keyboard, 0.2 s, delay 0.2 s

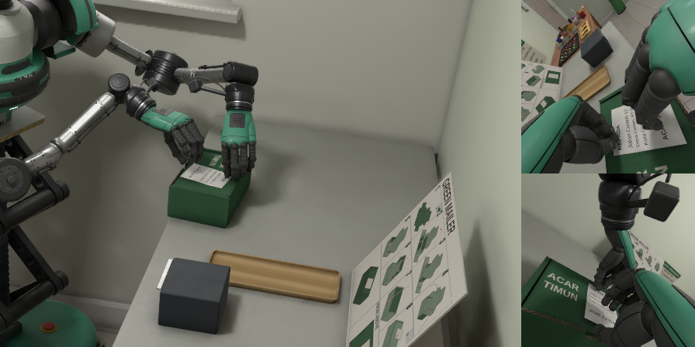R -66 870 1772, 43 88 -20, 79 -48 -38, 27, tips 15 26 124, 21 68 125, 4 68 126, -13 69 122, -28 70 110. L 28 883 1743, 7 100 -2, 2 1 100, 0, tips 12 -45 124, 21 -50 125, 4 -52 126, -13 -51 122, -28 -53 109. Base. Camera 975, 5 45 89, 99 -11 0

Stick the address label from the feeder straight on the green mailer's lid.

R> d2 f6 s1 e1 x1
